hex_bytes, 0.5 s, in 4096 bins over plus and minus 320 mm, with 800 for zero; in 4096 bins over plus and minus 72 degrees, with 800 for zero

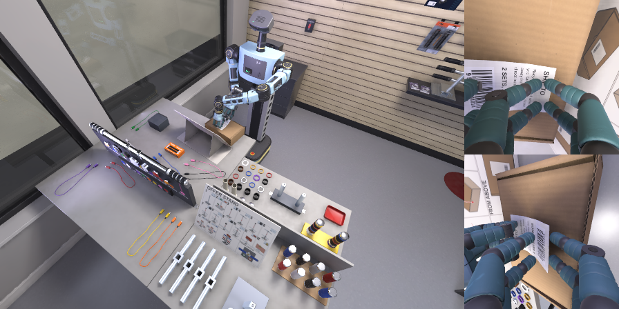R -15 1032 1176, -36 82 -44, 53 57 63, 19, tips 19 -17 131, 19 19 132, -19 17 131, -19 -16 131. L -72 1052 1109, -2 100 -2, -51 -3 -86, 2, tips 19 11 129, 19 -7 128, -19 -7 128, -19 11 129. Base. Camera 1930, 2 79 62, 100 -3 0

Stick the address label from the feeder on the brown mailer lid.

7FF82D7DE7DF8037FCD8D8008008008007F67FE800800800800800800800800800800800800ECE8008108068007EF80B8007EC80A80081F810800800800
